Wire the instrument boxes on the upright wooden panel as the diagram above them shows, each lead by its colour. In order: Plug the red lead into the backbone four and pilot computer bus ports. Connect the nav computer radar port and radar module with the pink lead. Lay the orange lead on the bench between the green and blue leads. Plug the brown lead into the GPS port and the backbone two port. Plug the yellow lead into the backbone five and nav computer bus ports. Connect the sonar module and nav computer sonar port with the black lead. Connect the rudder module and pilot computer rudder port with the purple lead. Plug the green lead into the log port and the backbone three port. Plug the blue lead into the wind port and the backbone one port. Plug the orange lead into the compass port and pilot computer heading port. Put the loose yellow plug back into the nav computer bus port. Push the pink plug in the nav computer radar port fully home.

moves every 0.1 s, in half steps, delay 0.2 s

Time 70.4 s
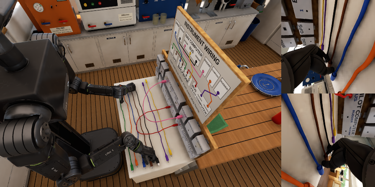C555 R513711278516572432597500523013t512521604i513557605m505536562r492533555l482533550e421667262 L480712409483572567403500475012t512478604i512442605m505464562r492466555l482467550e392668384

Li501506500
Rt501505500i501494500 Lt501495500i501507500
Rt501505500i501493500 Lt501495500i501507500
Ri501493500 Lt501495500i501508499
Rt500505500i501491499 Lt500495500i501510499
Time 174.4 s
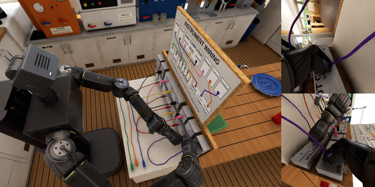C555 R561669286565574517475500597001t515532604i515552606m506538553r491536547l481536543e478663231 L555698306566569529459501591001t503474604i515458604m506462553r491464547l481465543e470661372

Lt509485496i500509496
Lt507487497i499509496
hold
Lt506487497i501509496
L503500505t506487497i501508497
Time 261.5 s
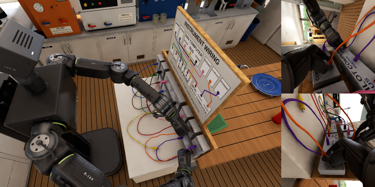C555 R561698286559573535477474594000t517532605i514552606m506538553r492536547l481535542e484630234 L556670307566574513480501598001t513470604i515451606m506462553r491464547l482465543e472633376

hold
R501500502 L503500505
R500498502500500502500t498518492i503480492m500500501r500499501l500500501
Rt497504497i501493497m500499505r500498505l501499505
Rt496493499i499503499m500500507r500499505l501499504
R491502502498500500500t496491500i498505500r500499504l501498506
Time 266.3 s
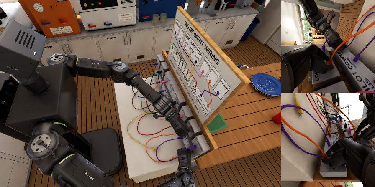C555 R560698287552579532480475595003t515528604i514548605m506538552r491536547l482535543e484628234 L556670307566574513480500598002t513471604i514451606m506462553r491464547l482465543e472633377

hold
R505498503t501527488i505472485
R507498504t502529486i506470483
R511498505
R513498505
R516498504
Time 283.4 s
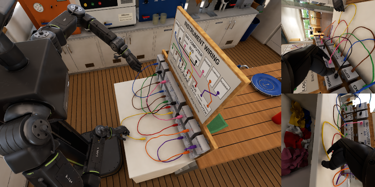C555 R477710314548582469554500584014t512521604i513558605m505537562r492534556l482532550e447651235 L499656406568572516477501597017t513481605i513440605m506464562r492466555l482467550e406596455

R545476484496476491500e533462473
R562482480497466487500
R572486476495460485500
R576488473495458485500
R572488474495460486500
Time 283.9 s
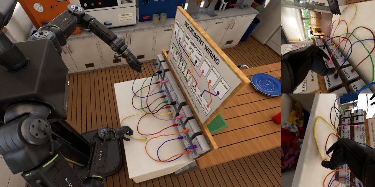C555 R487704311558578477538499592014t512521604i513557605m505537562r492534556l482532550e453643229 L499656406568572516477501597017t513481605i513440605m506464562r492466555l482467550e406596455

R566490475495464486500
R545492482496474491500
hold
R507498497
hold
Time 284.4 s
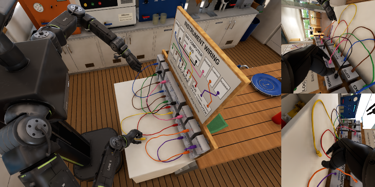C555 R499702307568572488516500599014t512521604i513557605m505537562r492534556l482532550e457635224 L499656405568572516477501597017t513481605i513440605m506464562r492466555l482467550e406596455

hold
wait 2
R499502504500488500500
R500506508500476500500
R500512508502466500500
R501518506502466500500
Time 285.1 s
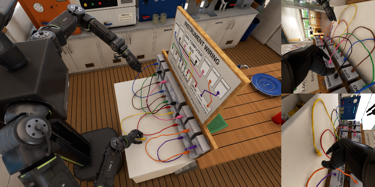C555 R500703308569572491512500599014t512521604i513557605m505537562r492534556l482532550e458633224 L499656406568572516477501597017t513481605i513440605m506464562r492466555l482467550e406596455

R500530502502472500500
R500538502500482500500
R498538501500490500500
R498530501
R498518500
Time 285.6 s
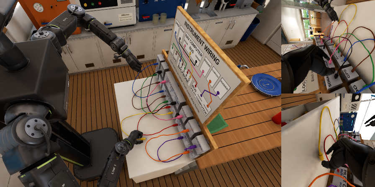C555 R500707310569572505493500600014t512521604i513557605m505537562r492534556l482532550e458633224 L499656405568572516477501597017t513481605i513440605m506464562r492466555l482467550e406596455

R498508500
hold
Rt500502500i500497500
R499502498t501507499i501493499m500500498r500500498l500501499
Rt502512497i502489497m500500497l501500498
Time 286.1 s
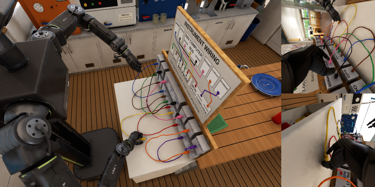C555 R500711310569572506491500600013t512521604i513557605m505537562r492534556l482532550e457636225 L499656406568572516477501597017t513481605i513440605m506464562r492466555l482467550e406596455

Ri502489497r500500497
Rt501506499m500500497l501500498
Rt501511497i502487496r500500498l500500498
Rt501514495i502484494m500500497r500500498l500500498
Rt502515495i503484494r500500498l500500498
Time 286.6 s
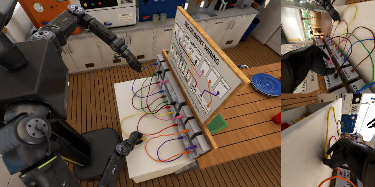C555 R500711310569572506491500600003t513529603i513551604m505537558r492534552l483533547e457636225 L499656406568572516477501597017t513481605i513440605m506464562r492466555l482467550e406596455

R499498498i503484494m500500497r500500498
R498486500t502515495r500500498l500501498
R495468503i502483493m500500498r500500498e518478494
R495436521500498500500t502513495i502486495m500501498r500501498e532464495
R495410540500496500500t501507498i501492498l500501499e545456500
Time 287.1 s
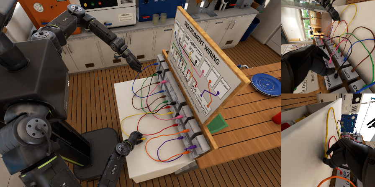C555 R500710310569572506491500600002t513529603i513550604m505537554r492533549l482533544e458634225 L499656406568572516477501597017t513481605i513440605m506464562r492466555l482467550e406596455

R500398562500494500500i501493498e554458515
R505400575500492500500t500506498i500494498r500501499l500501499e561466529
R512406589500492500500t501508497i501491497e567474545
R517414594500492500500t501506498i501493498e570478558
R524418598500492500500r499501499
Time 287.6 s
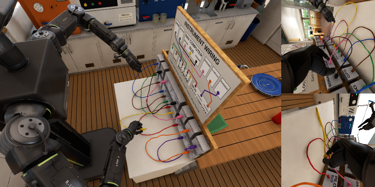C555 R500692321569572509488500599003t513529603i513551605m505538553r492535548l482535543e466628226 L499656406568572516477501597017t513481605i513440605m506464562r492466555l482467550e406596455

R530424600500492500500
R540432600500492500500
R548438600500492500500
R560448601502492500500t500508498i501492497r500501500
R569456599502494500500t501510497i502490496
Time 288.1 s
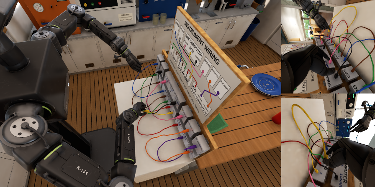C555 R508675344568572513482500598003t513529603i513551605m505538553r491536547l482535543e483621244 L499656406567572516477501597017t513481605i513440605m506464562r492466555l482467550e406596455

R581470593502494500500t501512497i502488496e547458596
R587482582t501514495i502486495
R580492562t502516494i503485494
R564498540500498498500t502517493i503482493
R539500519
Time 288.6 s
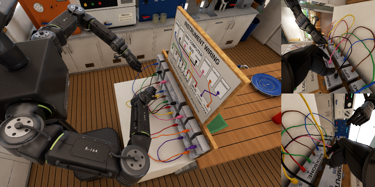C555 R525669364567572515478500597002t513529603i513550605m505538553r491536547l482535543e493614264 L499656406567572516477501597017t513481605i513440605m506464562r492466555l482467550e405596455

hold
Rt502517493
Rt501511496i502487495
Rt501506498i501492497
hold
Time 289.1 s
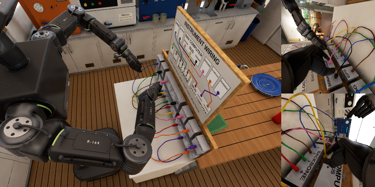C555 R530669367568572516477500597002t512530603i513551605m505538553r491536547l482535543e494612268 L499656406568572516477501597017t513481605i513440605m506464562r492466555l482467550e405596455

hold
Ri501492498
hold
hold
hold
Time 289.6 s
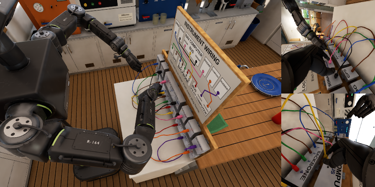C555 R530669367568572516477500597003t513529603i513551605m505538553r491536547l482535543e494612268 L499656406568572516477501597017t513481605i513440605m506464562r492466555l482467550e405596455

hold
R515498499500496502500
R532498504499494504500
R540496505499492506500
R534496504501494506500
R520494501t501508498i501491497
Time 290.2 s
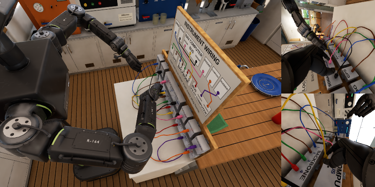C555 R533669367566573517475500597003t513529603i513551605m505538553r491536547l482535543e495608271 L499656406568572516477501597017t513481605i513440605m506464562r492466555l482467550e405596455

Rt501507498i501492497
hold
hold
R499500498
hold
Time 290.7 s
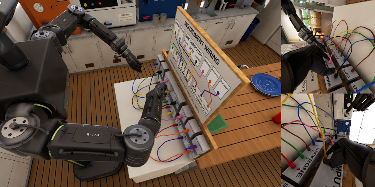C555 R537669368564574519473499596003t513529604i513551605m505538553r491536547l482535543e496605273 L499656406568572516477501597017t513481605i513440605m506464562r492466555l482467550e405596455

hold
R500500500
R501500502
R503500503
R504500501
R506498499
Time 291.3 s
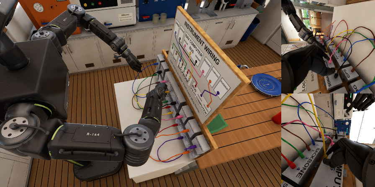C555 R537669368564574519473499596003t513529604i513551605m505538553r491536547l482535543e496605273 L499656406568572516477501597017t513481605i513440605m506464562r492466555l482467550e405596455

R508498500500500498500
hold
R504498499t500509498i501492498
Rt500511497i502490497
Rt500513496i502487496
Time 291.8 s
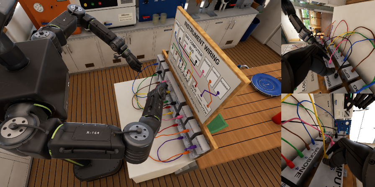C555 R538669369565574519473499596003t514529604i513550605m505538553r491536547l482535543e496604275 L499656406568572516477501597017t513481605i513440605m506464562r492466555l482467550e405596455

Rt500513495i503484494
Rt500515494i503482493
Rt500517493i503481492
hold
hold
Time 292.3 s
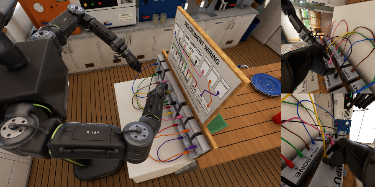C555 R539669369565574519473499596002t514530604i515551605m505538553r491536547l482535543e496604275 L499656406568572516477501597017t513481605i513440605m506464562r492466555l482467550e406596455

hold
hold
R503498497t500518493i503480491
R503496495t500519492i504479490
R505498495i502478490
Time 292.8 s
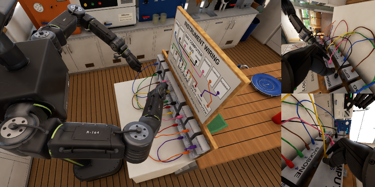C555 R539669369565574519473499596002t514530604i514551605m505538553r491536547l482535543e496604275 L499656406568572516477501597017t513481605i513440605m506464562r492466555l482467550e406596455

R507498497
R511500496
R515498497
R517500498
R519500498
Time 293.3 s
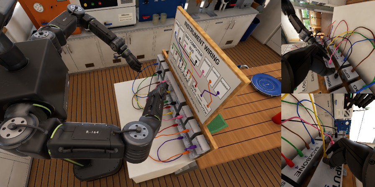C555 R539669368565574519473499596002t514530604i515550605m505538553r491536547l482535543e496603275 L499656406568572516477501597017t513481605i513440605m506464562r492466555l482467550e406596455

R521500499
R521500499
hold
hold
R507502498
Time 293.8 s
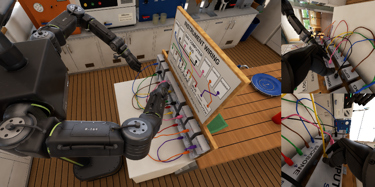C555 R541669369564574519472499596001t515530603i516551605m505538553r491536547l482535543e497601277 L499656406568572516477501597017t513481605i513440605m506464562r492466555l482467550e406596455

R502502499
R500502498
hold
hold
hold
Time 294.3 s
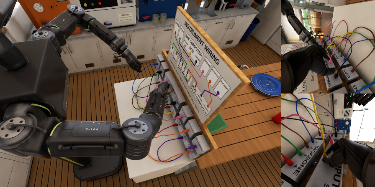C555 R541669369565574519473499596001t515530603i516551605m505538553r491536547l482535543e497602277 L499656406568572516477501597017t513481605i513440605m506464562r492466555l482467550e406596455

Rt500514495i501483493
Rt500505498i500494498
Rt500499500i500501500
Rt500499500i500501500
Rt500498500i500501500
Rt500498500i500502500
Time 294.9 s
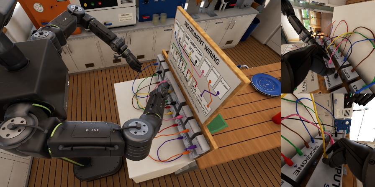C555 R541669369565574519473499596004t515529604i516553606m505538553r491536547l482535543e497602277 L499656406568572516477501597017t513481605i513440605m506464562r492466555l482467550e406596455

R497498497500500500500t500494500i500505500m500500501r500499501l500500501
Rt499493501i499507500m500499505r500500503l501498502
Rt499493501i498505500m500498506r500499504l500498504
Rt499496501i498502500m500499506r500497504l500499503
R495498497t499498500i498500500m500500505r500498504l500500502
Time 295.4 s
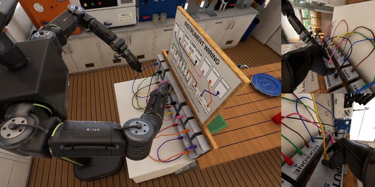C555 R542669369565574519473500596013t514523604i515559606m505537556r491536549l482534544e497602277 L499656406568572516477501597017t513481605i513440605m506464562r492466555l482467550e405596455

R477492494t499499500r500499504l501500501
R458484486l501500501
R445466464l500500501
R440452441m500500501r500500501l500500501
R447446413500502498500l500500501
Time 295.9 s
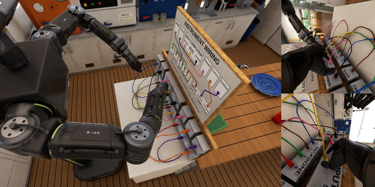C555 R536667367565574518473500596016t513519605i513560606m505536562r491534555l482533548e496604271 L499656406568572516477501597017t513481605i513440605m506464562r492466555l482467550e405596455

R456450393l500500501
R465458381500502498500l500500501
R470464374500502498500l501500501
R475472371
R478476369500504500500l501500501
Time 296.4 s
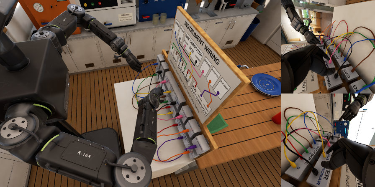C555 R528658349566573518474500597016t513519605i513560606m505536562r491534555l482533549e493601252 L499656406568572516477501597017t513481605i513440605m506464562r492466555l482467550e405596455

R480480368500504500500l500500501
R481480372e431458403
R487482392498502500500e440460424
R492484420498502500500e454464450 Le506498499
R497490454e474480473
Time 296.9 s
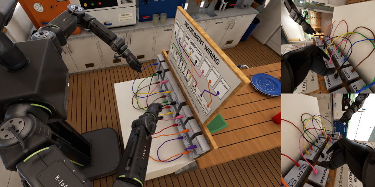C555 R524653321567572517476500597016t513519605i513560606m505536562r491534555l482533550e480595228 L499656405568572516477501597017t513481605i513440605m506464562r492466555l482467550e406596455

Re489488487
L498498500
R498498500
hold
hold
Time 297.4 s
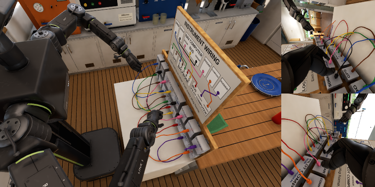C555 R523651313568572516477501597016t513519605i513560606m505536562r491534555l482533550e473590221 L499656406567572516477501597017t513481605i513440605m506464562r492466555l482467550e406595455

hold
L517498490502500500500t500496499i500503499
L538500480t501491498i501508498m500500499r500500499l500500499
L566504464t500497500i500503500m500500501r500501500
L587510455501500502500t500494499i501506499m500500499r500500499
L597516447t499504501i499497501m499500501r500500501l501500500
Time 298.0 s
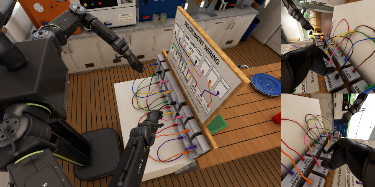C555 R523651313568572516477501597016t513519605i513560606m505536562r491534555l482533550e473590221 L505656403567572516477500597008t513475604i513445604m506464561r492466555l482467550e412596454

L600520444
L600528444m500500501
L596532449i500498500
L581534464i500499500
L560530481
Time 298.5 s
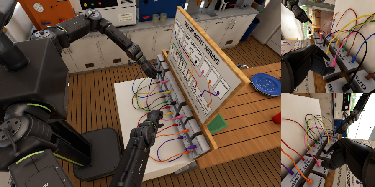C555 R523651313568572516477501597016t513519605i513560606m505536562r491534555l482533550e473590221 L526661392566573516477499597013t512479605i512442605m505464562r492466555l483467550e435600445

L534518494
hold
hold
hold
hold
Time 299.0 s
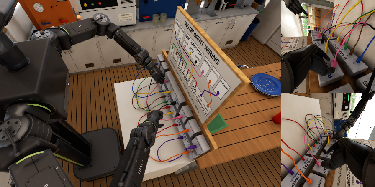C555 R523651313568572516477501597016t513519605i513560606m505536562r491534555l482533550e473590221 L534665389566573516477499597014t512479605i513442605m506464562r492466555l483467550e443601439

Lt500499500
Li500501500
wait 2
L496502499
L500516498
L505530497
L505526497
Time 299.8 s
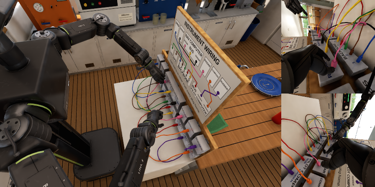C555 R523651313568572516477501597016t513519605i513560606m505536562r491534555l482533550e473590221 L534666389567573516477499597013t512478605i513443605m506464562r492466555l483467550e443601439

L500516498
hold
hold
hold
hold
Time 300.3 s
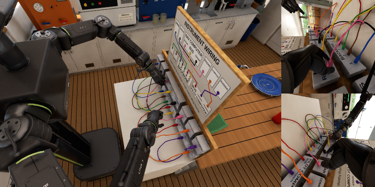C555 R523651313568572516477501597016t513519605i513560606m505536562r491534555l482533550e473590221 L536670389567573516477499597013t512478605i513443605m506464562r492466555l483467550e444603437

hold
Lt500494500i500504500
hold
Lt500494500i500505500
Lt500495500i500505500
Lt500495500i500505500
Lt500498499i500502499
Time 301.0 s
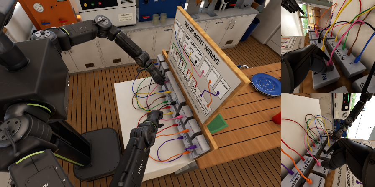C555 R523651313568572516477501597016t513519605i513560606m505536562r491534555l482533550e473590221 L535670389567573516477499597004t512472605i513447606m506464562r492466555l483467550e444603437

Lt502485494i503514494m500500499r500500499l500500499
Lt503472486i505527486m500500497r500500497l500500498
Lt505465479i507533480
Lt505466480m500500497l500500498
L496496499m500500497r500500498l501500498
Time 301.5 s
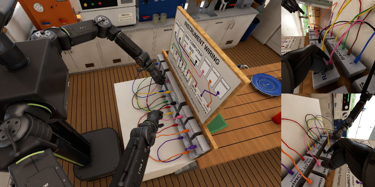C555 R524651313568572516477501597016t513519605i513560606m505536562r491534555l482533550e473590221 L536670389567573516477499597000t513469604i514449605m506463560r492466553l482467548e444603437

L496494499499500504500t505467481r500500498
L498494501m500500497r500500498l500500498
L501494502
L503498505m500500497r500500498l500500498
L507498506
